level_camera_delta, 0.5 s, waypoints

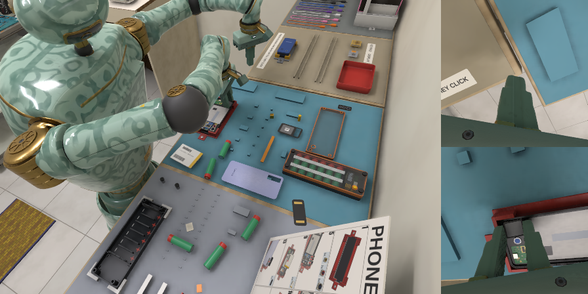R -24 578 675, 12 99 12, -43 16 -89, 21. L 64 539 844, 0 100 1, -91 1 -41, 0. Base. Camera 610, -7 77 63, 100 9 0

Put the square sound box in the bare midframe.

R500500500500500500515 L500500500 B500500500
